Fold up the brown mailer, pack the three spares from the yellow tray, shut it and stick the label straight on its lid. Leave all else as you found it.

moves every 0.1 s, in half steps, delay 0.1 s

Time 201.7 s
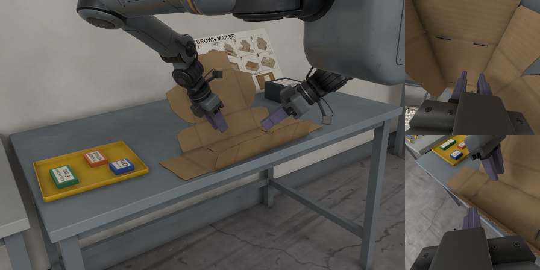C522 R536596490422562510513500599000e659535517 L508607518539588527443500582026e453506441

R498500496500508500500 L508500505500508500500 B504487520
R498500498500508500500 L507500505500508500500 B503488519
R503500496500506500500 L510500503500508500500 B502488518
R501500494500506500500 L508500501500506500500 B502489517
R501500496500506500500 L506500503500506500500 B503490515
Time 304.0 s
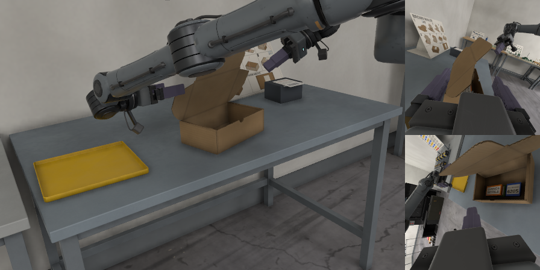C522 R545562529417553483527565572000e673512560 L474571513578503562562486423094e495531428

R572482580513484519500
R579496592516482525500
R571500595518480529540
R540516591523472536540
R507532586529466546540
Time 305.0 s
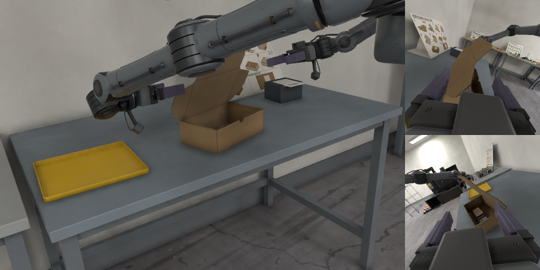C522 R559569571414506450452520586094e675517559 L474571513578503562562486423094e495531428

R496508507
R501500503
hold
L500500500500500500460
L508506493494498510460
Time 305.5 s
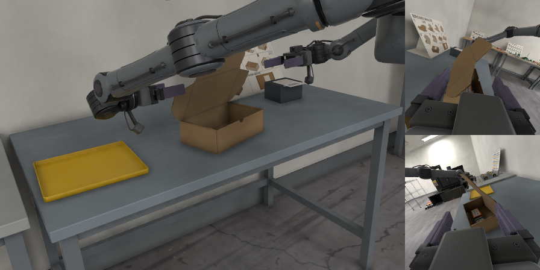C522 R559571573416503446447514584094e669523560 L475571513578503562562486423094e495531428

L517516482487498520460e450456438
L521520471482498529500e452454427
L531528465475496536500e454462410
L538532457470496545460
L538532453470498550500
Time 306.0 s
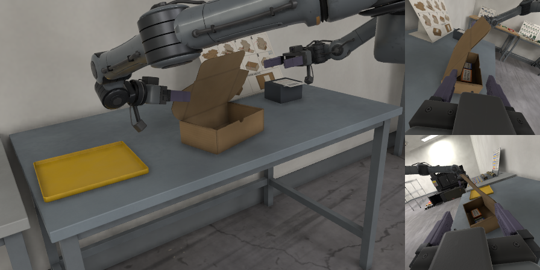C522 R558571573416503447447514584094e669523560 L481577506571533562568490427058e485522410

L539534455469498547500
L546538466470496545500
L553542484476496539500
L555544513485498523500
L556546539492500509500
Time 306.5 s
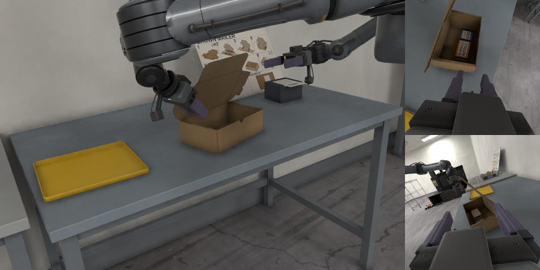C522 R559571572416503447447514584094e669523560 L494587498548572550572500431040e481517392

L557544553
L554542551e514524549
L549538544e514520540
L537530532
L518516517
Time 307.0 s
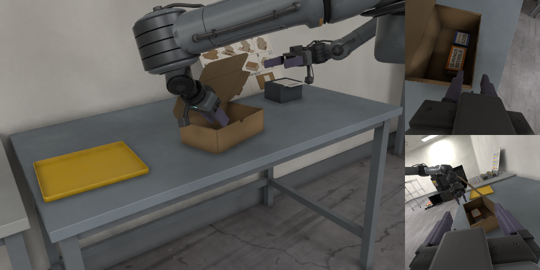C522 R559571573416503447447514584094e669523560 L508599511546574548572500431040e484523405

hold
hold
L500498500
hold
hold
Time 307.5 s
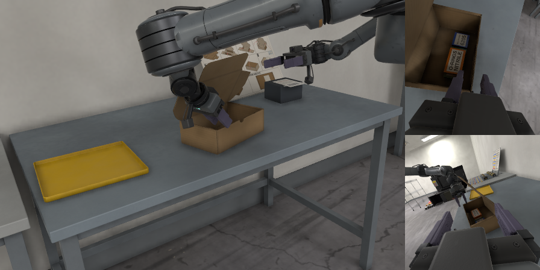C522 R558571572416503447447514584094e669523560 L509600512546574548572500431040e485525407

L508510507
L517526514500498500500
L524534518
L524532518500500500495
L519528520
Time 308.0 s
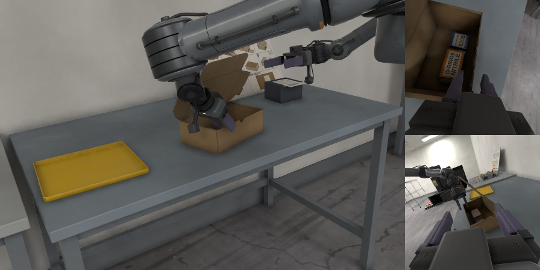C522 R559571573416503447447514584094e669523560 L513605515546574549573499432040e486528410

L515528518
L512518511
L504506505
L502500501500500500495
L500500500
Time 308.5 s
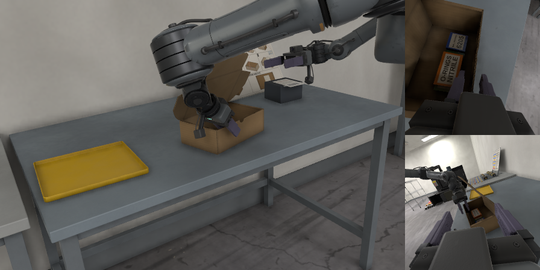C522 R559571573416503447447514584094e669523560 L516610519546574549573500431030e489531414

L500500500500500500495
hold
L500500500500500500495
hold
L500500500500500500495
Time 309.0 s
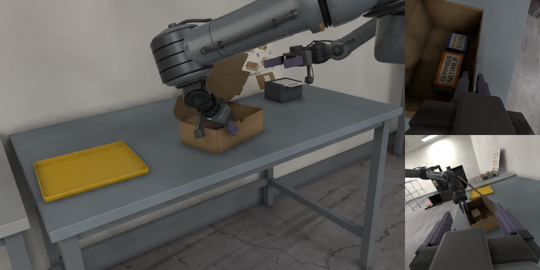C522 R558571573416503447447514584094e669523560 L516610519546574549573500431020e489531414

hold
L500500500500500500495
hold
L500500500500500500497
hold
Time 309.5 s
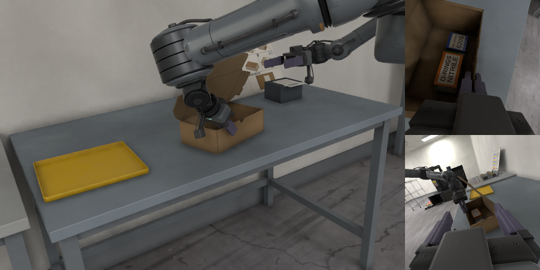C522 R559571573416503447447514584094e669523560 L516610519546574549573500431007e489531414

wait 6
L499500497
hold
hold
R504486481513502498471 L504500493
R508474461528502495500 L510500487500504500500
R512466450537502496500 L516500479500506500500
R513464443541502493500 L520500472500508500500
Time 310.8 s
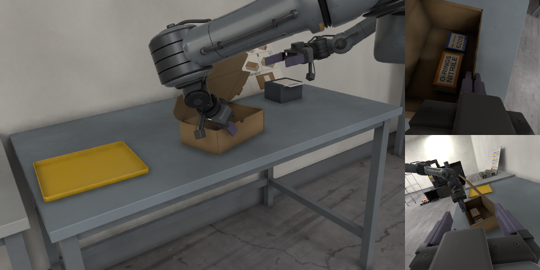C522 R559568568415510448448506585094e673516560 L517610517546574548572500431007e489531413

R512462438543502492500 L527500465500510500500
R512462438543502492460 L532500459500512500500
R507468435541502493500 L533500457500514500500
R501476434541500493500 L532502459498514499500e494492483
R493482434540500495500 L528502463498512499500e493492487
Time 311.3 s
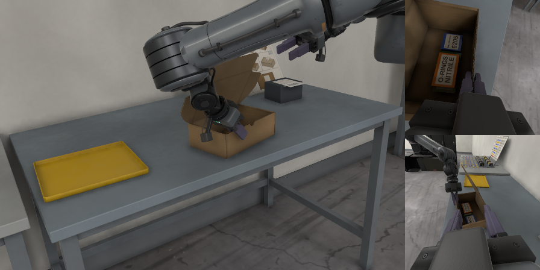C522 R562558552415534460450474583045e690505553 L524610508550574544566501424008e487531407

R488484436535502495500 L524502470498510499500
R488488440531502494500 L520502477499508497500
R491490451527502497500 L514502483499506497500
R495496472515500497500 L508502491498504499500
hold
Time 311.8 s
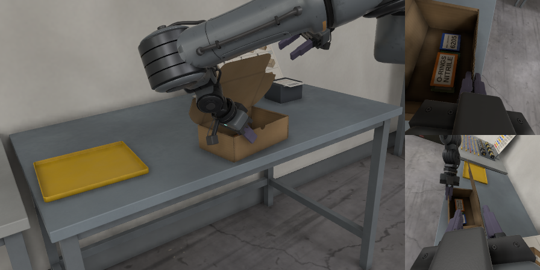C522 R560554535416548475450450571045e693504551 L530610501554574540560500420008e486531403

R500498500
L503502499500502500500
hold
hold
hold
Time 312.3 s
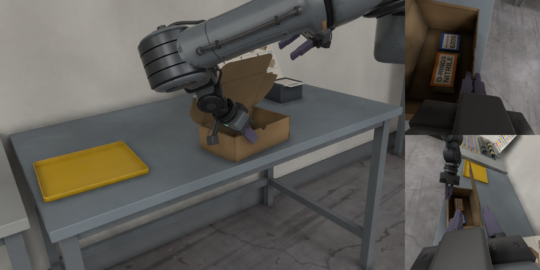C522 R560554534417550475449450570045e692504551 L530610500554574540559501419007e486531403

hold
R501502498
hold
R501500498
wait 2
R479504504498496499500
R458510509495494497500
R449512508494494494500
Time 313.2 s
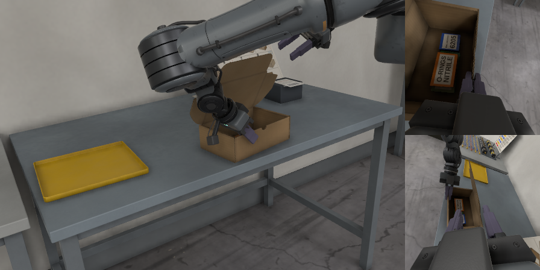C522 R558554534417550474448450569045e690504553 L530610500554574540559501419007e486530403

R451516502496494495500
R457522494
R463524488500498500480e454500520
R465522485500500500500
R467520489
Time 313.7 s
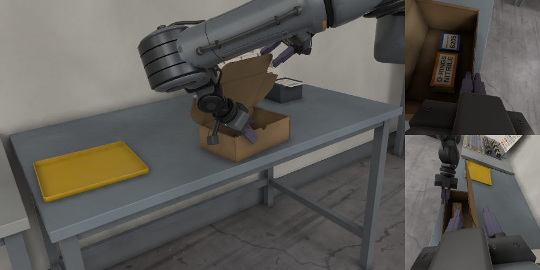C522 R545559534420551468444454569045e674505560 L530610500554574540559501419007e486531403

R482514492
hold
hold
R503500499500500500475
hold
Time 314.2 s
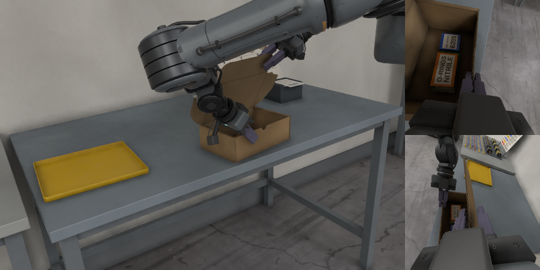C522 R541562532420551469444454569025e669506562 L530610500554574540559501419007e486531403

R500500500
hold
hold
hold
R499498502508500507500
R497498505517500514500
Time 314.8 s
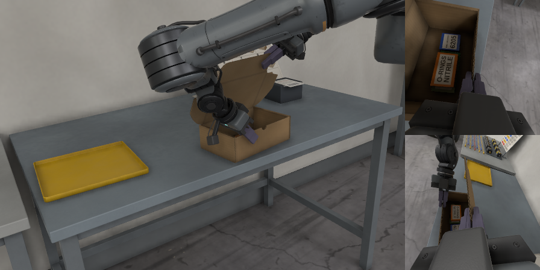C522 R541562532420551469444453569006e669506562 L530610500554574540559501419007e486531403

R493498508527500522500
R491498511534500529500
R488498514541500532500
R486500517546500537500
R484504521547500538500
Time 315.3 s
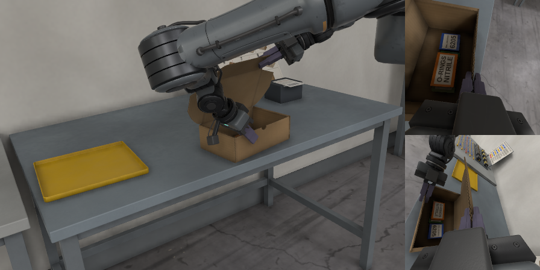C522 R538562535409537482459424550006e672509561 L530610501554574540559501419007e486531403

R483506522549502539500e480530503
R482508524549502539500
R481512526547500538500
R479514525547500535500
R479516525545502534500
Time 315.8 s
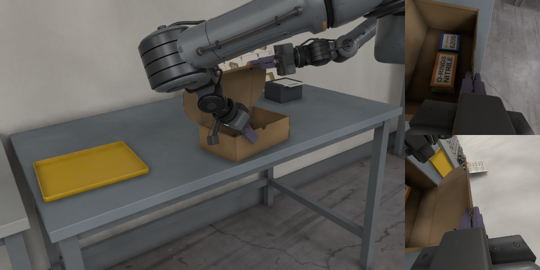C522 R533564541401507492492401510006e666518561 L530610501554574540559501419007e486531403

R485516519546502537500
R490518513547502538500
R493516508545502534500e449550489
R494512506536502530500
R495508504525500521500
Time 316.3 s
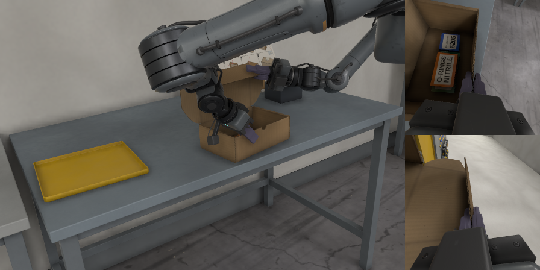C522 R531569545403476488526409468006e653533560 L530610501554574540559501419007e486531403

R496506503516502512500
R499502502508502507500
R500500500502500501540
R503496495491500492540
R508492491479500484540
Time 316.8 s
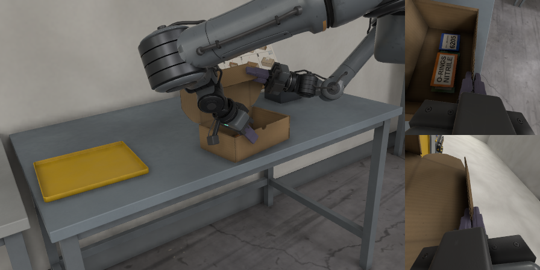C522 R530570545405471486533414460006e649538558 L530610501554574540559501419007e486531403

R513488485466500474540
R516486479457500467538
R517486478453500462500e553440512
R517484478452500459500e551436508
R515484481453500462500
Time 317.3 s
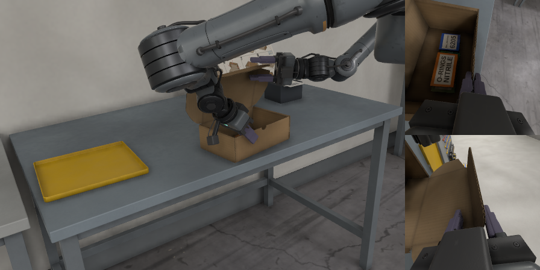C522 R534566540400496493504400495046e660526561 L530610501554574540559501419007e486531403

R514486483456498464500
R510488487462498470500
R511490492470500476500
R527490497485500487500
R546490500
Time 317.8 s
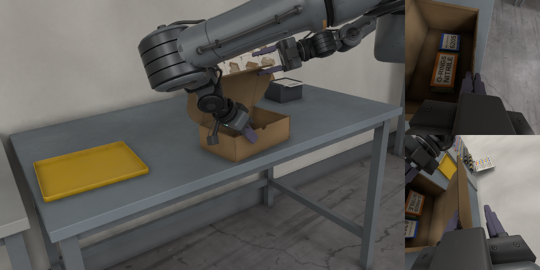C522 R538562537403522490476407530050e671515561 L530610501554574540559501419007e486530403

R557488505
R562488505
R557488505
R546490503
R526494503
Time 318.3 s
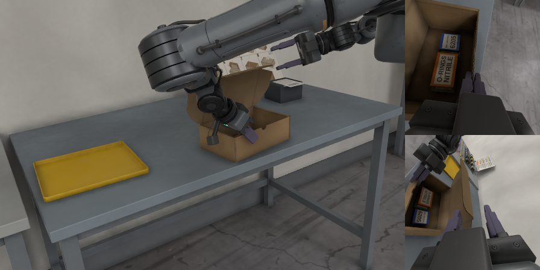C522 R553559538403522490476408530050e687510554 L530610500554574540559501419007e486530403

hold
hold
hold
R501500498498500499500
L500502500498500499528
R500500500
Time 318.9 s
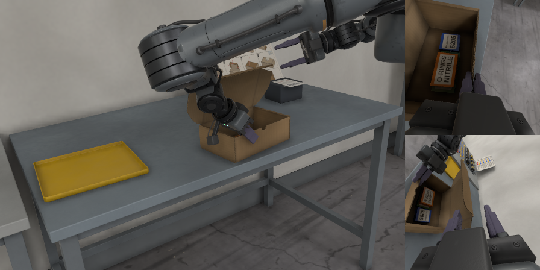C522 R555559538403522489475408530050e690508552 L530610500554574540559500419007e486530403

hold
hold
hold
hold
L499498502
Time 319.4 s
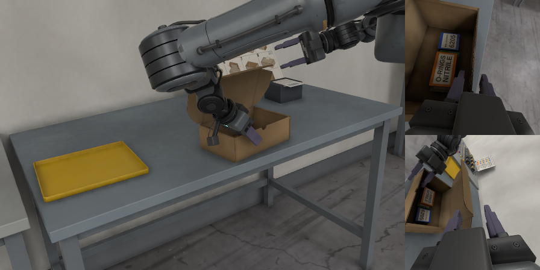C522 R555559538403523489475408531050e690508553 L530610500554574539559500419035e486530403

hold
R506502510494498499540 L491488495
R518502526481494496540 L477468485500496500500
R527502542471492495540 L459452475503492499540
R533506551463490493537 L446446465504492497540
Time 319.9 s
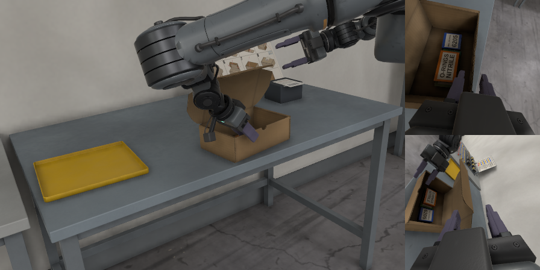C522 R558559543404523484473412538064e692508552 L527605498553574541561500420035e485529401

R535508552459490491500 L434448458508496491540
R531506552459488491500 L424454455513498485540
R521508548461488492500 L416458453517498482540
R507512541460490494500 L413458451520500481540
R493516533460490494500 L412456460522500478537
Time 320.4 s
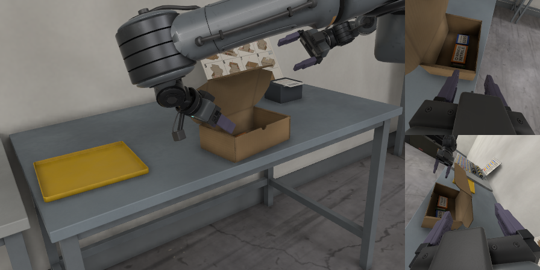C522 R565561557408521466461435565094e693507551 L507592486560562551564502423064e482523382

R483520530461490492500 L414454477524500474500
R480522528461490492500 L422452511526500474500
R480520528461490492500e439522527 L436454553528498470500
R480520528459490491500 L448456581529498468500
R479518529461490492500 L455458589531498469500
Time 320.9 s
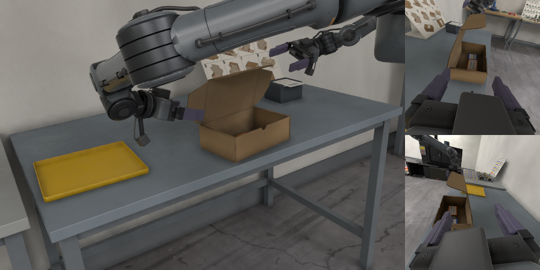C522 R561567564414512450449467580094e679512558 L485579488571531563565505424094e482523382

R481520526463490493500 L458462579527498472500e517524601
R484516521469492494500 L465470563523498476500e525524594
R489512512477496496500 L476480542515500486500e522518567
R496506507489498499500 L491492520507500492500e511510529
R500502500 L499498502501498498500e503502506
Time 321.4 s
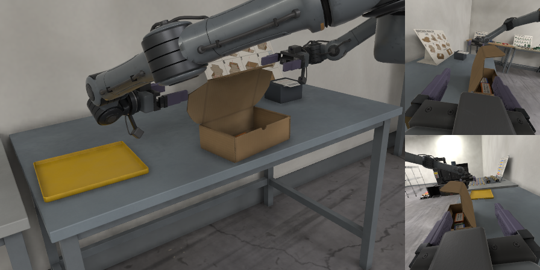C522 R556571570419502442442493581094e666523560 L476571505574502567566507426094e486529408

L501502498
hold
hold
hold
R474500481 L526500519
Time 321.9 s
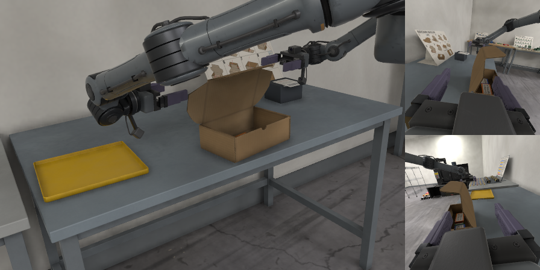C522 R556571570419502442442493581094e665524560 L476571505574502567567507426094e487529409

R448500462 L549500539
R434500449 L563500551
R434500449 L565500552
R439500454 L560500548
R447500459 L550500537
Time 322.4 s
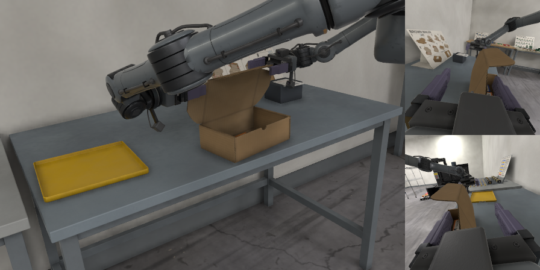C522 R542571559419502442442493581094e659525561 L490571517574502567567507426094e489533410

R464500466503500502500e475498504 L538500522505498503500
R484502471508500507500 L530502508509498508500
R505504471516500512500 L526506490514500512500
R516508468519500515500 L528506479519500515500
R520510468517500514500 L526512474518500513500
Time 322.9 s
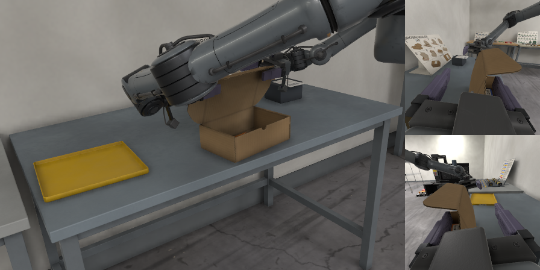C522 R536571549419501442443482580094e655525562 L500571520573502568567518428094e490538408

R518514469513500510500 L528514474513500510500
R509512471503498502500 L527512485502500501500
R502510476493500496500 L525510493492500493500
R497506485491500495500
R496502491
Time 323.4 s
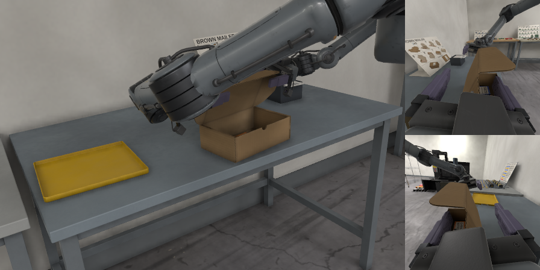C522 R540574543419502442443477579094e659524562 L506575515573502568566523429094e490542399

hold
hold
R489500482491500495500 L521500507493502492500
R482502471484500491500 L534502512486500485500
R477500464484500491500 L541502516485500487500
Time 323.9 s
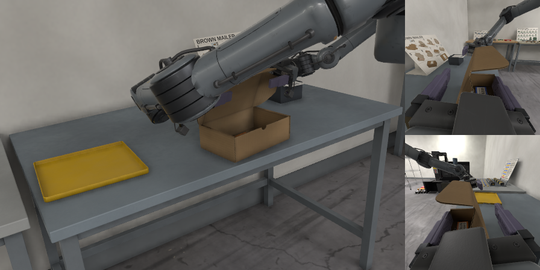C522 R540575541419502442442483580094e659525562 L508575515573502568567518427094e490542399

R474500465487500490500 L539500517488500489500
R470500467491500492500 L539500520491500491500
R472500468493500496500 L537500521
R475502467498500499500e476506502 L539502517500500500500e505506507
R478504469503500502500e474504501 L538506514503500502500
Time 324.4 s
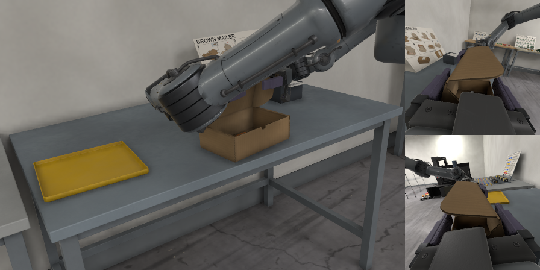C522 R533575532419502442442494581094e655527561 L518575520573502568568507427094e493547400

R486502481503500504500 L523504508
hold
L503500502
hold
R499502493502498501500 L504504500501502503500
R508516486515498511500 L514518492514500512500
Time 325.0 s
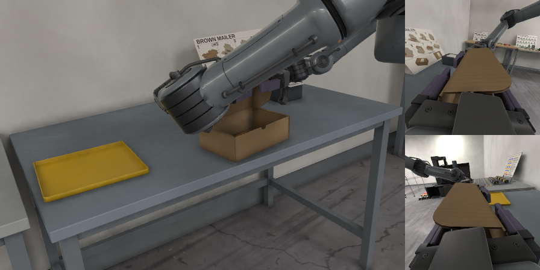C522 R531576529419502442442491581094e652528561 L522576521573501568568509427094e494548400

R516532479528498520500 L521532482527500522500
R523544476533494523500 L522544473530504528500
R529548482534490521500 L512548470527508529500
R539538504529480505500 L488538464510520526500
R554522526523470488500 L465522453492532526500
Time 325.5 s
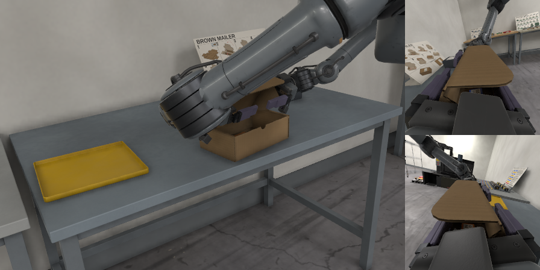C522 R537585524422503438442460571094e652530561 L525585514576503565559540430094e494549397

R556510539523464476500 L450512454480536528500
R553508537525462468500e475416520 L451510456473536531500
R549510532527466465500e463412516 L457510458471534534500
R544516524533472466500e472430509 L464514462473528540500
R537534512541484475500e495456502 L480532466485514547500
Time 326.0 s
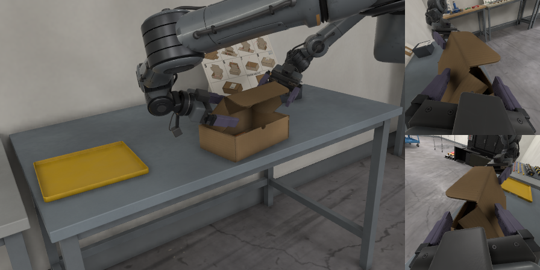C522 R551588533449537422415465539094e648512565 L514589503586537535522535409094e486525411

R530552496547498490500e518482501 L499552469500502548500
R523556488543506501500e533504498 L509556475511494541500
R517544491531510506500e536514497 L504544484514492528500
R522510514504508497500e531504494 L480508482500492504500
R531478538481502489460 L456472476483492481486
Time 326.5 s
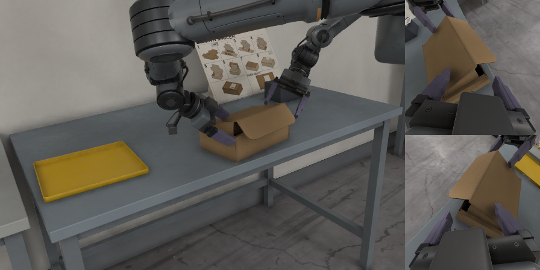C522 R558600533451563440413458527094e653508565 L513600496568564537509542410094e482518404

R520470562480494491460 L454444483472484480500
R499476575488484500460 L468428496466472490500
R469492584508472514500 L487414511462460506500e487450474
R441506588525464525500 L502408524460454519500
R429512593531462531460 L510404531461450524500
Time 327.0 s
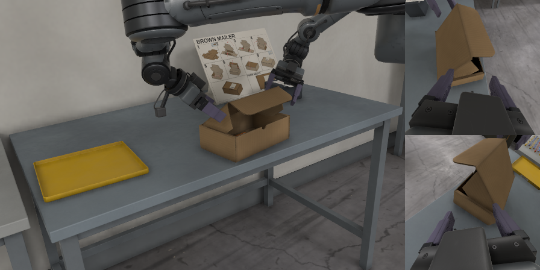C522 R557595553460559430411458515078e646506566 L505582495562570535537514408080e481510399

R427514590532462532460 L521410537463452525500
R416520560530466528460 L549436552472466517500
R405526522524474523460 L574462569485480510500
R405530474514486512472 L586482576494492503500e525482585
R409530437 L589492575
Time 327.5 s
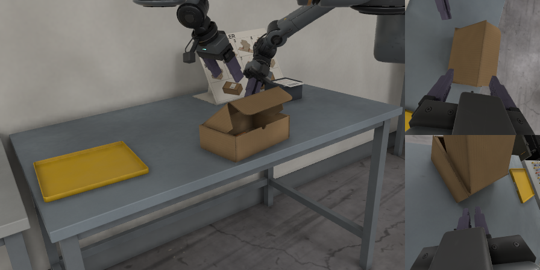C522 R534600568465567434425438477006e614511559 L517564509538587532564501423080e483497410

R411530425502500501500 L577498564
R415528427 L558498551
R427524438 L531500527
R444518453 L509500508
R471510474
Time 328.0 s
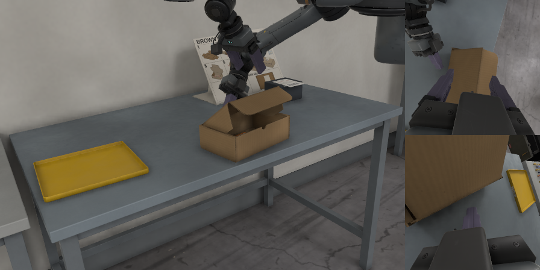C522 R512607549465567435426437475000e597520549 L532563523539587532564500423080e490496428

R491504492
R501500503500500500500
R502500501
R502500497 L501504498
R512500491 L507524492
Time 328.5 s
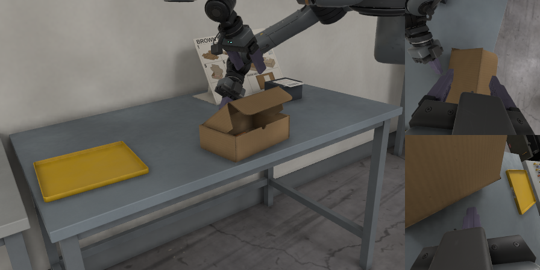C522 R509608547465567435426437476000e595522546 L532563523539586532564500423080e490497428

R523500483 L512546486
R521500482 L516556484
R513500485 L517558482
R505500491 L514558483
L512556486
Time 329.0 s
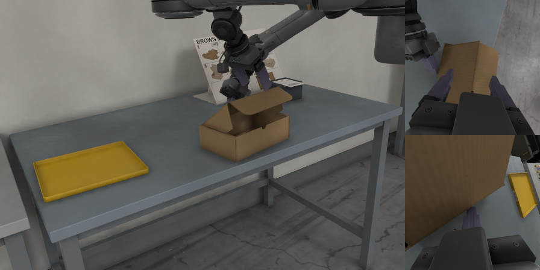C522 R514608543465567435426437476000e600519551 L536576519539587532563500423080e489504426

L507546495e502520501
L498538503
L489534512503500504500
R502500501 L486532517504500505500
L482524524502500501500
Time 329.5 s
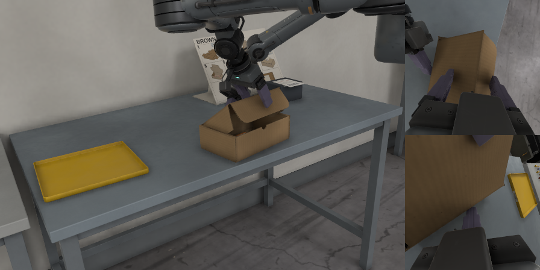C522 R514608543465567435426437476000e600518551 L536588519538587533563501423080e489510427

L479516525497500498500
L486508517
hold
hold
hold
L498508499505498503500
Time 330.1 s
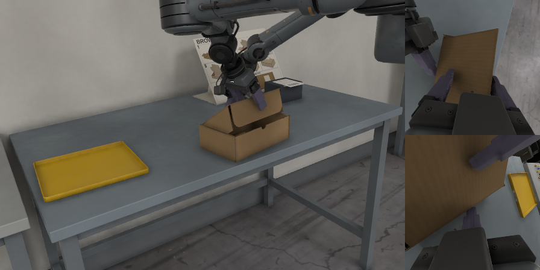C522 R514608543465567435426437476000e600518551 L533591523539587531563500423080e492512431

L500516496509498505500
L501518494508498507500
L504518493509500508500
L506518490506500506500
L509516489
